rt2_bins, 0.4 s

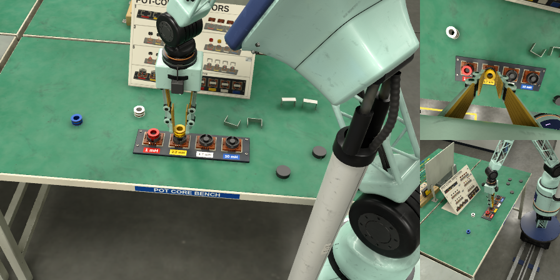R 582 310 84, 0 0 -100, -34 -94 0, 33. Base. Camera -373 542 1065, 65 -22 -73, -28 -96 5

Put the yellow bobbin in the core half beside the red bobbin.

0 128 127 125 128 128 128 226 128 128 128
